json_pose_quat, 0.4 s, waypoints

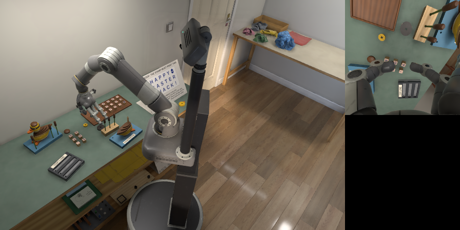R 588 -187 993, -4 1 -100, -93 36 4, 33, tips 0 -29 158, 30 124 157, 0 27 160, -30 125 157. Base. Camera -22 1038 2202, 4 -74 -67, -99 -12 8
{"arm": {"position": [0.588, -0.187, 0.993], "rotation": [0.015, 0.567, -0.823, -0.014], "gripper": 0.033, "thumb": [0.000, -0.029, 0.158], "index": [0.030, 0.124, 0.157], "middle": [0.000, 0.027, 0.160], "ring": [-0.030, 0.125, 0.157]}, "base": [0.000, 0.000, 0.000]}

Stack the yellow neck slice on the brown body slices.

{"arm": {"position": [0.649, -0.243, 0.959], "rotation": [0.012, 0.548, -0.837, -0.010], "index": [0.030, 0.125, 0.157], "middle": [0.000, 0.026, 0.160]}, "base": [0.000, 0.000, 0.001]}
